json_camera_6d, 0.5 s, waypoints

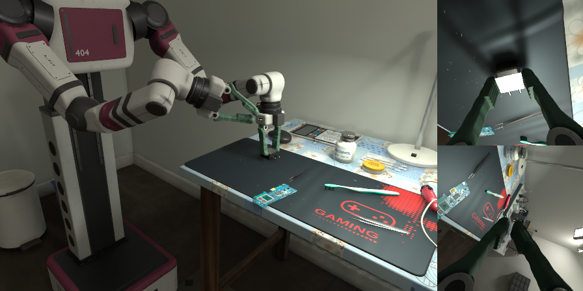R 75 -74 721, 90 34 29, 43 -83 -37, 5. L 165 10 993, 4 95 31, 78 -22 58, 37. Camera 428, 2 -92 -39
{"right": {"position": [0.075, -0.074, 0.721], "rotation": [-0.118, -0.452, 0.884, 0.429, -0.826, -0.365], "gripper": 0.005}, "left": {"position": [0.165, 0.010, 0.993], "rotation": [-0.623, -0.222, 0.750, 0.782, -0.224, 0.582], "gripper": 0.037}}

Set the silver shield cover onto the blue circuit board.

{"right": {"position": [0.074, -0.074, 0.721], "rotation": [-0.123, -0.457, 0.881, 0.432, -0.824, -0.367], "gripper": 0.007}, "left": {"position": [0.169, -0.007, 0.975], "rotation": [-0.626, -0.221, 0.748, 0.779, -0.225, 0.585], "gripper": 0.034}}
